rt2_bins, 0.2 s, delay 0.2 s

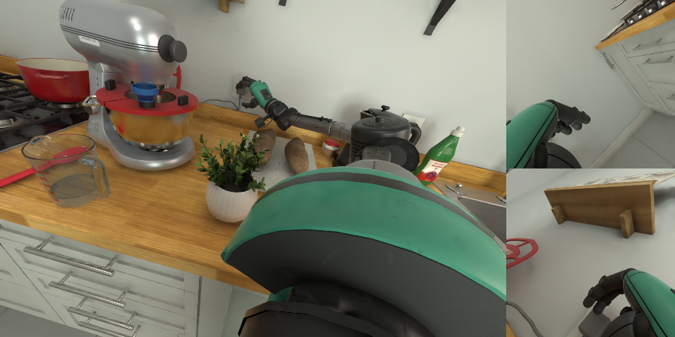R 462 -807 1064, 81 -43 -40, 44 0 90, 49, tips 16 15 124, 23 78 125, 6 79 125, -10 40 64, -21 40 57. L 479 306 905, 42 -5 -90, -90 8 -43, 96, tips 15 12 123, 21 -106 124, 4 -106 125, -13 -107 122, -28 -104 102. Base. Head -66 29. Camera 123 -83 1255, 26 -80 -54, -90 -41 18

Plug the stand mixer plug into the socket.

0 127 128 124 125 139 128 126 128 128 128 128 128 128 128 128 128 128 128 129 128 128 128 128 128 128 128 128 128 0 128 128 128 128 128 128 128 128 128 128 128 128 128 128 128 128 128 128 128 128
